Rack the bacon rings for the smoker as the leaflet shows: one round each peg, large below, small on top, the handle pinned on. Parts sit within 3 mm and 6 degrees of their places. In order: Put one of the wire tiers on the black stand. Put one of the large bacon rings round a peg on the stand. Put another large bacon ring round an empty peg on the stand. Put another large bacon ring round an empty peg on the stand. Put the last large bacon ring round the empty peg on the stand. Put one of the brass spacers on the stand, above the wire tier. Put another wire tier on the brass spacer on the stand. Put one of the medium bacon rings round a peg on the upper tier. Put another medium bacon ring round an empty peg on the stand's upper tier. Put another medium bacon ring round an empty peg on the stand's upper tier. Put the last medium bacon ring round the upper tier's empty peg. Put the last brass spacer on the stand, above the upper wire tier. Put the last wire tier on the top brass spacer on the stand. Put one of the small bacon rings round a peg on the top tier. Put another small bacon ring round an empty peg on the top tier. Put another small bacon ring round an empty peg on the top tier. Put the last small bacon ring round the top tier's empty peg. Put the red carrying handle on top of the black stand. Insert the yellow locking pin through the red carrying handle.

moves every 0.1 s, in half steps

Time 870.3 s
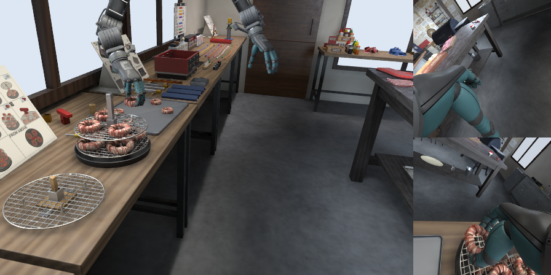C525 R439587510500600501565501424059t515510625i524584626m507583625r490542556e394538614 L562567575500600500438500579096t515512623i521394624m504394625r487393622e566528684

R505496401498528501500
R502512430498520501500
R499524462498512501500
R500522488
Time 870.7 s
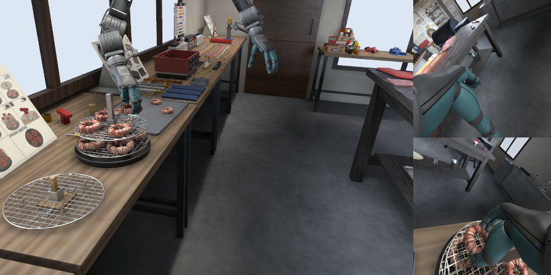C525 R440589497500600501555501416059t515510625i524584626m507583625r490542556e402537603 L562567575500600500438500579096t515512623i521394624m504394625r487393622e566528684

hold
R500502500
hold
R500504500
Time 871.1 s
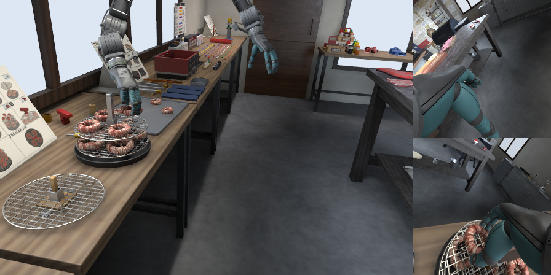C525 R440590497500600500555500416059t515510625i524584626m507583625r490542556e402538603 L562567575500600500438500579096t515512623i521394624m504394625r487393622e566528684

R500516500
R500530500
R501538502
R500532500
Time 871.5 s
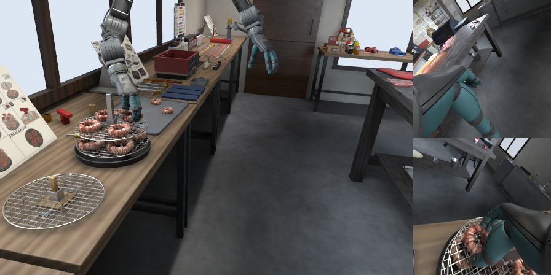C525 R440596497500600500555500416059t515510625i524584626m507583625r490542556e403538603 L562567575500600500438500579096t515512623i521394624m504394625r487393622e566528684

R500518500
R499506498
hold
hold
R500500500t501510499i500496500m499494499r500501500
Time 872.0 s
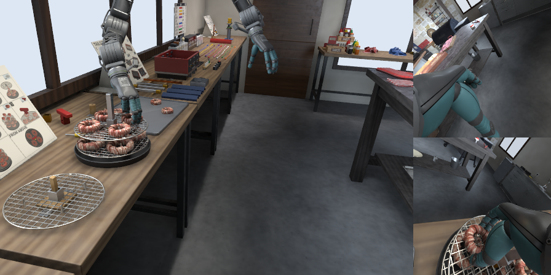C525 R440598497500600500555500416059t515510625i524584626m507583625r490542556e404538603 L562567575500600500438500579096t515512623i521394624m504394625r487393622e566528684

R500502500t500503500i500499500m500498500
Rt500499500i500501500m500501500r500499500
Rt500497500i500503500m500503500r500499500
Rt500497500i500504500m500504500
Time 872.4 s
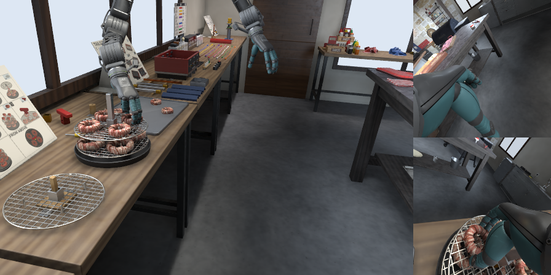C525 R440598497500600500555500416064t515507624i524586626m506586625r490542556e404538602 L562567575500600500438500579096t515512623i521394624m504394625r487393622e566528684

hold
Ri500501500r500500501
Rr500499505
Rr500499506
R501500502r500499506
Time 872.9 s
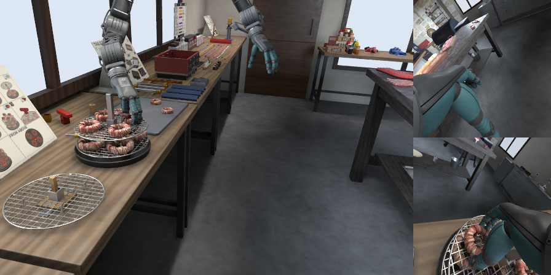C525 R440598497500600500555500416067t515505624i524588626m506588625r490541560e404538603 L562567575500600500438500579096t515512623i521394624m504394625r487393622e566528684

Rr500499505
Rr500499504
hold
hold
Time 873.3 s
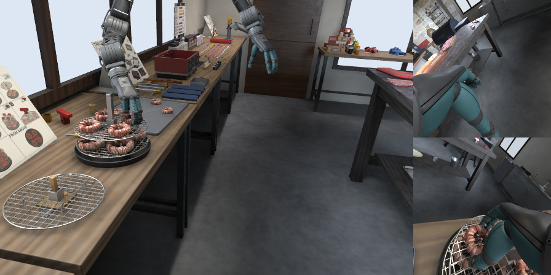C525 R440598497500600500555500416068t515505624i524588626m506588625r490540565e404538603 L562567575500600500438500579096t515512623i521394624m504394625r487393622e566528684

R500474500
R505448504500502500500
R524440525502512499500
R546454553502524499500
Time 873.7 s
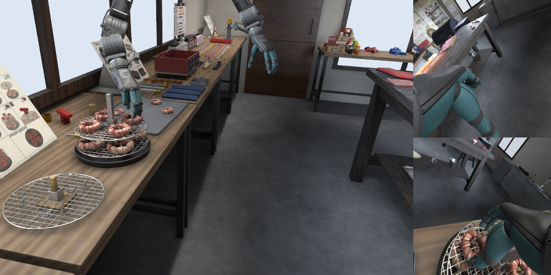C525 R442589499500600500552500415068t515505624i524588626m506588625r490540566e403539605 L562567575500600500438500579096t515512623i521394624m504394625r487393622e566528684

R566478576502532499500e545534576
R575498582502536499500e547530579
R579508585503538501500e526518566
R576510584501538502500e505508552
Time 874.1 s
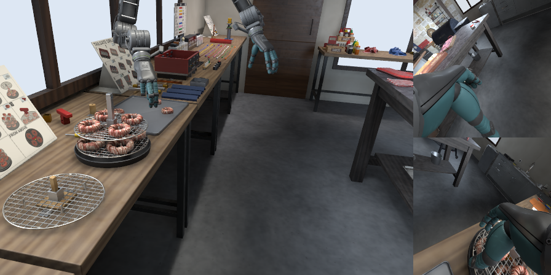C525 R456588515501600501530501405068t515505624i524588626m506588625r490540566e410544620 L562567575500600500438500579096t515512623i521394624m504394625r487393622e566528684

R576510584500540500500e502506539
R578510588502540499500e505504530
R580508586502538499500e509504518
R578508583500538500500e513502506
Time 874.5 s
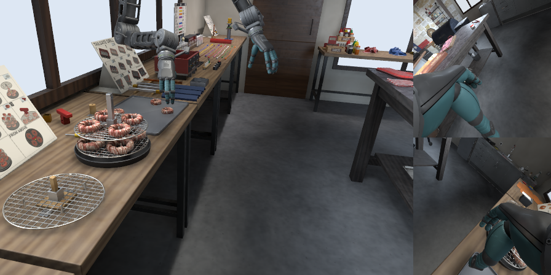C525 R472589533501600501502501400068t515505624i524588626m506588625r490540566e411545627 L562567575500600500438500579096t515512623i521394624m504394625r487393622e566528684

R577510581500538500500e518502495
R573508579502536499500e523502488
R559508565502530499500e522502483
R542506547500520500500e518500484
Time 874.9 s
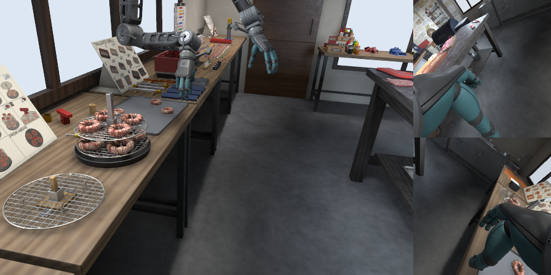C525 R487591549502600500478500403068t515505624i524588626m506588625r490540566e416546625 L562567575500600500438500579096t515512623i521394624m504394625r487393622e566528684

R521502525500510500500e511500491
hold
hold
hold
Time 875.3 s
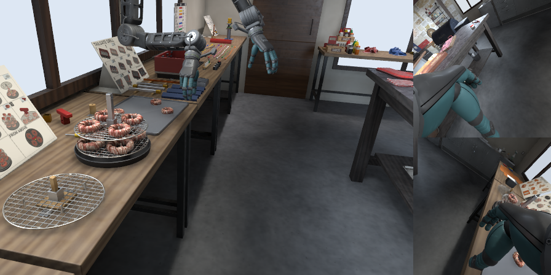C525 R489592552502600500473500404068t515505624i524588626m506588625r490540566e417546624 L562567575500600500438500579096t515512623i521394624m504394625r487393622e566528684

B500499501
B505494508
B513485521
B523473536
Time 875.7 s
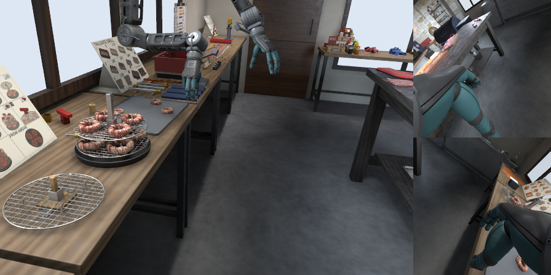C525 R493592548502600500477500403068t515505624i524588626m506588625r490540566e417546620 L565567574500600500435500576096t515512623i521394624m504394625r487393622e565528683

B530462548
B535454557
B536449563
R502500499 B534447564
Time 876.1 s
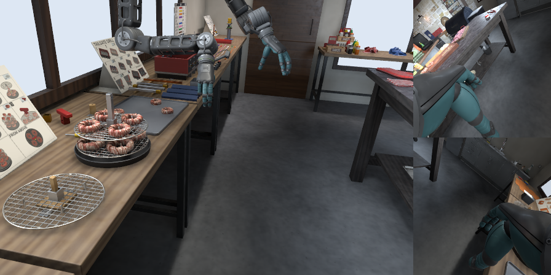C525 R509591531502600500493500400068t515505624i524588626m506588625r490540566e422546591 L575567568500600500424500564096t515512623i521394624m504394625r487393622e559528676

B529449560
B523455552
B517464541
B510476527
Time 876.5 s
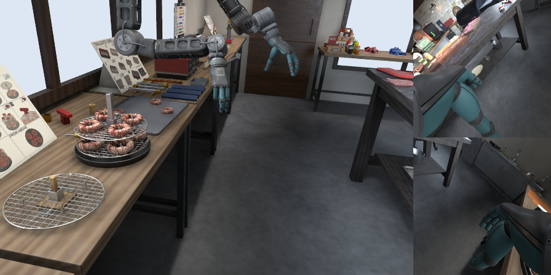C525 R521592519502600500507500400068t515505624i524588626m506588625r490540566e428546564 L581567565500600500415500553096t515512623i521394624m504394625r487393622e549528670

hold
hold
hold
hold
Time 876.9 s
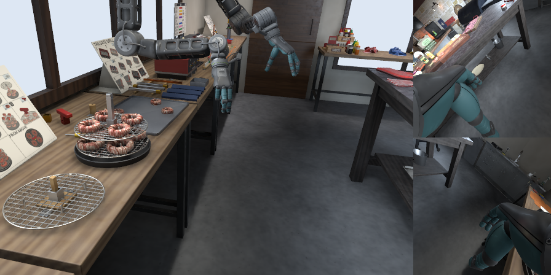C525 R522592519502600500508500400068t515505624i524588626m506588625r490540566e429546561 L582567566500600500415500552096t515512623i521394624m504394625r487393622e548528669

hold
hold
hold
R482502502500508500500t500512500i500489500m500488500e487498492
R461502506500518500500e474496489
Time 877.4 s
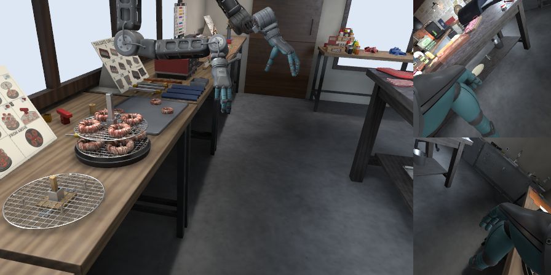C525 R522592519502600500508500400067t515505624i524587626m506588625r490540566e428545561 L581567566500600500415500552096t515512623i521394624m504394625r487393622e548528669

R440504510500530500500t500501500i500499500m500498500e462496496
R429504512500536500500t500505499i500499499m500498499e459496510
R423506514500538500500t500503500i500497500m500498500e455496515
R422506515500538500500t500504500i500496500m500496500e455496519
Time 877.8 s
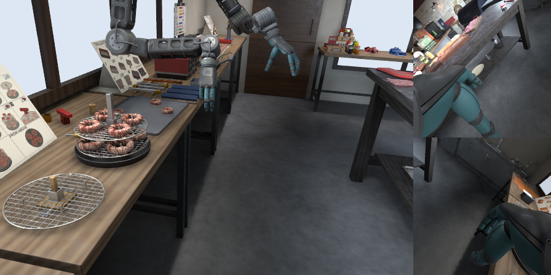C525 R507593521503600500483500401047t515516624i524579625m506578625r490540566e419545562 L581567566500600500415500552096t515512623i521394624m504394625r487393622e548528669

R421506513500540500500t500508499i500494499m500494499r500501498e458496527
R422506512500540500500t500503500i500498500m500499500r500501500
R423506514500538500500t500499500i500501500m500501500r500500501
R422506515500538500500i500502501
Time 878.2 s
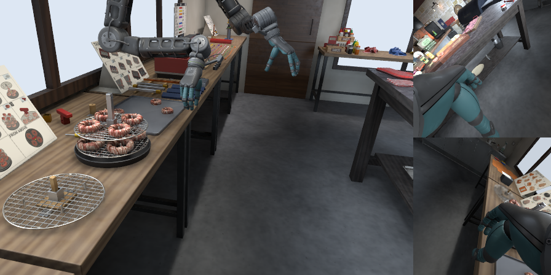C525 R491594524503600499457500410040t515520624i524575625m506575625r490541565e411543569 L581567566500600500415500552096t515512623i521394624m504394625r487393622e548528669

R422504515500540500500i500501500
R422506515500540500500e466488539
R422506512498538501500
R422506512498538501500
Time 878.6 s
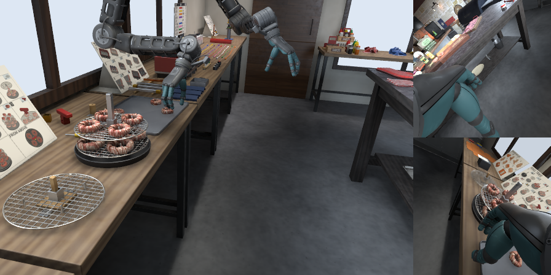C525 R474595527504600497433500425044t515518624i524576625m506576625r490540566e403541577 L581567566500600500415500552096t515512623i521394624m504394625r487393622e548528669

R423504514498538501500
R422504515500538500500
R422506515500540500500
R422506515498540501500e477478541
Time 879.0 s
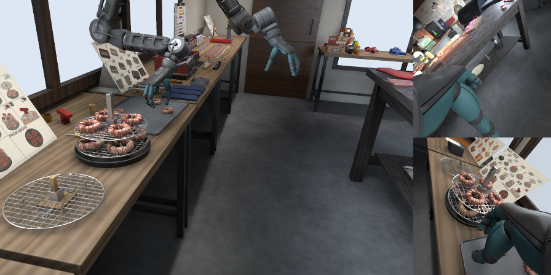C525 R458596530503600496416501446044t515517624i524576625m506576625r490540566e398537588 L581567566500600500415500552096t515512623i521394624m504394625r487393622e548528669

R423506514498538501500e477478539
R422504512498538501500e480478542
R423506514500540500500e485478543
R423506514498540501500e476476530
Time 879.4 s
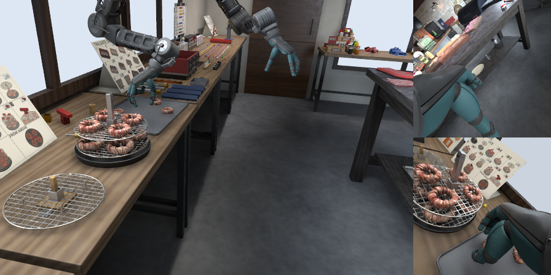C525 R442597533502600494404500472044t515517624i524576625m506576625r490540566e394532596 L581567566500600500415500552096t515512623i521394624m504394625r487393622e548528669

R423506514498538501500e470476517
R421504513498538501500e462474508
R422504515498538501500e465474508
R422504512498538501500e475474516
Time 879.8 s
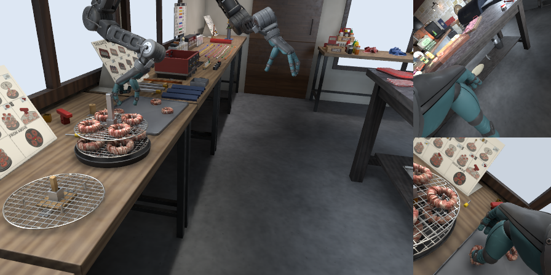C525 R426598536500600492400500499044t515517624i524576625m506576625r490540566e387527599 L581567566500600500415500552096t515512623i521394624m504394625r487393622e548528669

R423506514500538500500e475474514
R423506514500540500500e474472512
R421504513498538501500e470472505
R423504514498538501500e476474511
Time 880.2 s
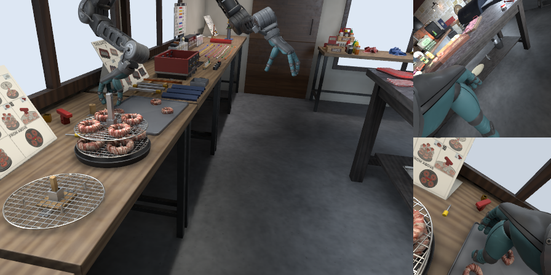C525 R410599538498600492404500527044t515517624i524576625m506576625r490540566e382521602 L581567566500600500415500552096t515512623i521394624m504394625r487393622e548528669

R423506514500538500500e482476512
R423506514500540500500e481474508
R423504514499538503500e479474504
R421504513499538503500e482476505
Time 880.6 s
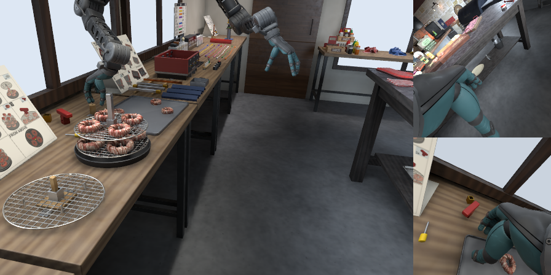C525 R394600541495600492415500552044t515517624i524576625m506576625r490540566e377516603 L581567566500600500415500552096t515512623i521394624m504394625r487393622e548528669

R423504514498538501500e484480505
R423504514498538501500e489482509
R423504514501538502500e491486504
R423506514501540502500e486484497
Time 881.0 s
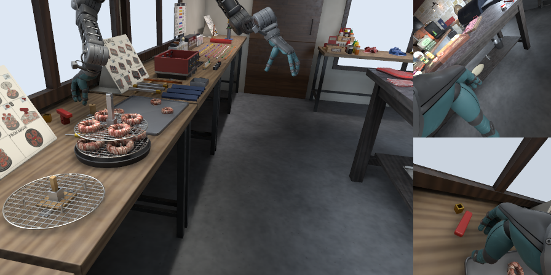C525 R378601544493599493432500573044t515517624i524576625m506576625r490540566e375512605 L581567566500600500415500552096t515512623i521394624m504394625r487393622e548528669

R422506512498538501500e489486498
R421504513498538501500e496494500
R423504514500538500500e501502502
R423506514501538502500e502506496
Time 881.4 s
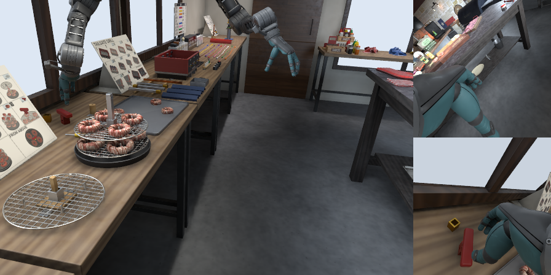C525 R361602547491599495455500589044t515517624i524576625m506576625r490540566e373510605 L581568566500600500415500552096t515512623i521394624m504394625r487393622e548528669

R424510511499538503500e503508491
R428516511499536503500e508518487
R451528508501524502500e515528486
R477538505500512500500e520532487
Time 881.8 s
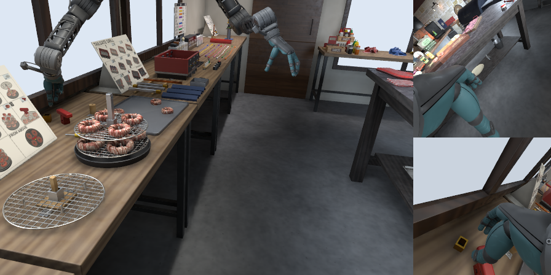C525 R347605549489599498478500598044t515517624i524576625m506576625r490540566e375514602 L581568566500600500415500552096t515512623i521394624m504394625r487393622e548528669

R494530502e516522492
hold
hold
hold
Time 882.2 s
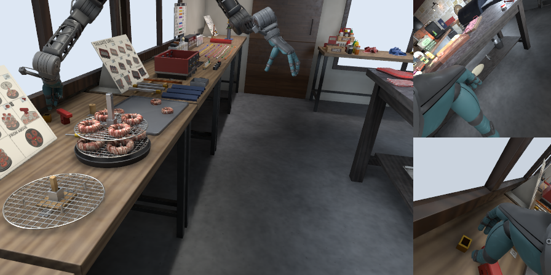C525 R346609550489599497479500598044t515517624i524576625m506576625r490540566e377517601 L581567566500600500415500552096t515512623i521394624m504394625r487393622e548528669

R492514498
R481528496501500502500
R474538493
R475540495
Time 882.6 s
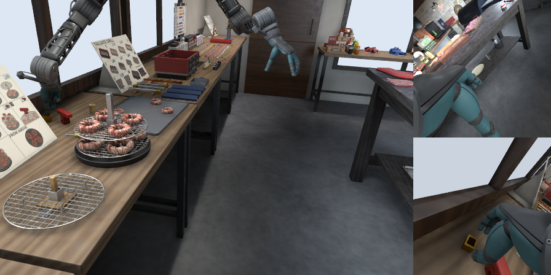C525 R343614549488599498480500598044t515517624i524576625m506576625r490540566e377519598 L581567566500600500415500552096t515512623i521394624m504394625r487393622e548528669

R482536498
R489528498
R494516499
hold
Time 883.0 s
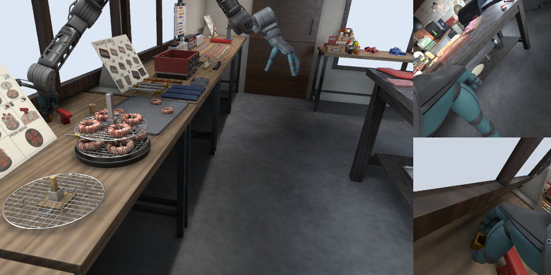C525 R340620548488599498480500598044t515517624i524576625m506576625r490540566e378521593 L581567566500600500415500552096t515512623i521394624m504394625r487393622e548528669

hold
hold
Rt500512500i500488500m500489500
hold
Rt500512500i500488500m500488500
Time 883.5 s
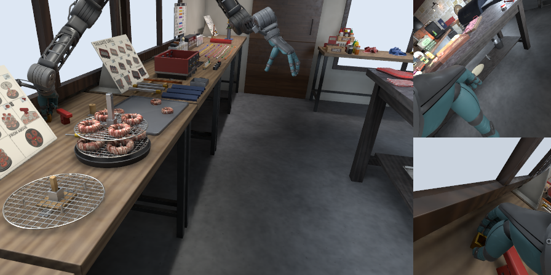C525 R340620548488599498479500598027t515526624i524567626m506568625r490540566e378521594 L581567566500600500415500552096t515512623i521394624m504394625r487393622e548528669

Rt500503500m500495500
Rt500500499i500499500m500500499
Rt501507498i499497499m500498499r500500499
Rt501515496i499494498m500495498r500500497
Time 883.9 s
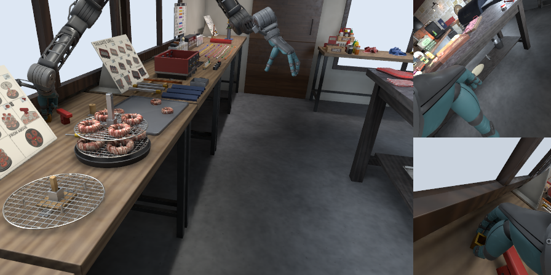C525 R340620548488599498479500598023t515527624i524565626m506566625r490540566e378521594 L581567566500600500415500552096t515512623i521394624m504394625r487393622e548528669

Rt502518495i499492497m500493497
R502486503r500500497
R503462508i498490497m499492497r500500497
R507438510498494501500
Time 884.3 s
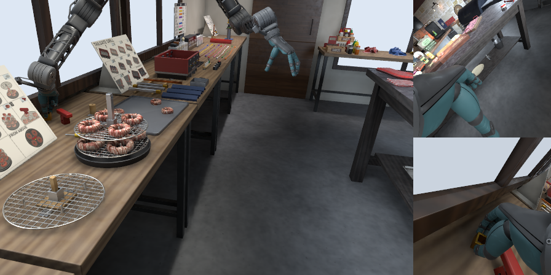C525 R341617549488599498479500598021t515529624i524564625m507565625r490540562e377520596 L582567566500600500415500552096t515512623i521394624m504394625r487393622e548528669

R513424506500486500500r500500497e484460546
R524432494500478500500e483462537
R532454479500470500500r500501497e486472519
R538472471500464500500
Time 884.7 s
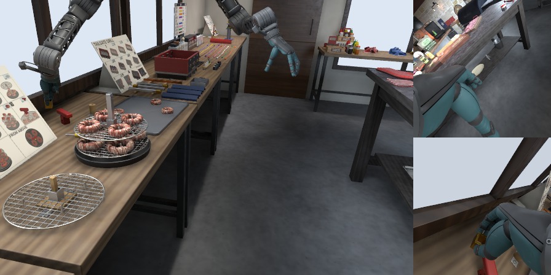C525 R345604548488599495465500594021t515528624i523564625m506565625r490540559e374513604 L581567566500600500415500552096t515512623i521394624m504394625r487393622e548528669

R539478468502462499500
R536478467502462499500r500501498
R536478467500462500500e495492503
R537478469500462500500e502498506
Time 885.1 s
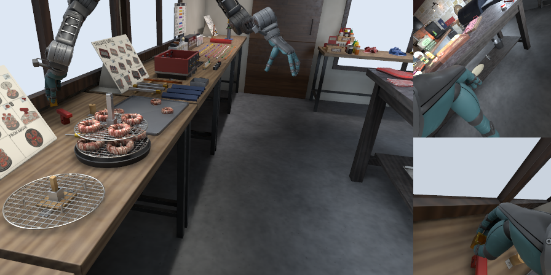C525 R353599541489599493441499581021t515528624i523564625m506565625r490542556e373510604 L581567566500600500415500552096t515512623i521394624m504394625r487393622e548528669

R539480468500462500500t501517495r500501499e500498504
R536478467500462500500
R536478467500462500500
R536478467500462500500
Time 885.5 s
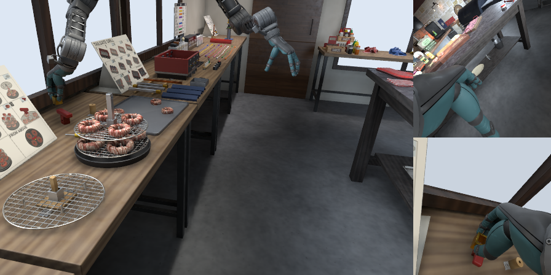C525 R361595535491599491421499562021t515528624i523564625m506565625r490543555e371508604 L581567566500600500415500552096t515512623i521394624m504394625r487393622e548528669

R538478466499462498500
R538478466499462498500e479478485
R537478469500462500500e476476482
R536478467500462500500
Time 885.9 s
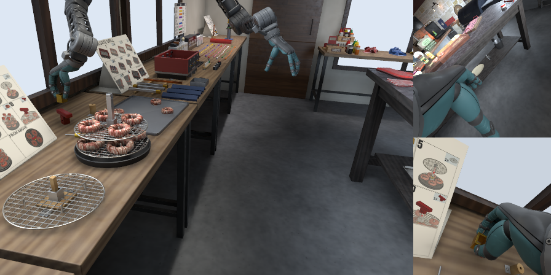C525 R369590528494599489407499538021t515528624i523564625m506565625r490543555e367504601 L581567566500600500415500552096t515512623i521394624m504394625r487393622e548528669

R536478467499462498500
R536476467500462500500e494494494
R536476467500462500500e500502500
R539478468500462500500e503504501
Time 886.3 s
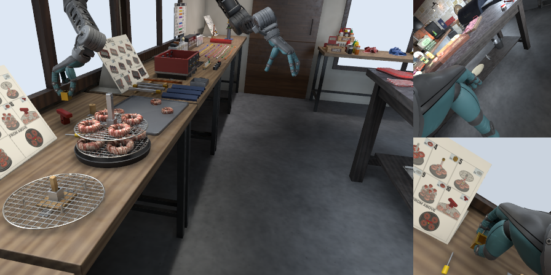C525 R377586521498599488401499512021t515528624i523564625m506565625r490543555e365503599 L581567566500600500415500552096t515512623i521394624m504394625r487393622e548528669

R536478467500462500500e499500498
R536478467499462498500e499498498
R536478467499462498500e498498497
R536476467500462500500e498498497
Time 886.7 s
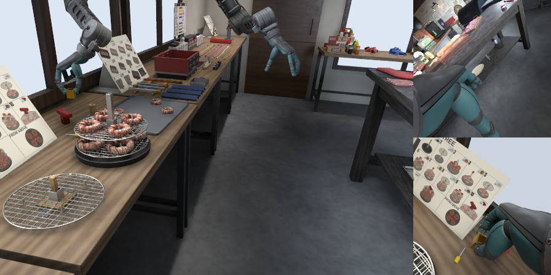C525 R384581514501599488401499484021t515528624i523564625m506565625r490543555e365502598 L581567566500600500415500552096t515512623i521394624m504394625r487393622e548528669

R536478467500462500500e498500494
R538478466500462500500e498500494
R536478467500462500500e497498492
R538476466499462498500e497498492
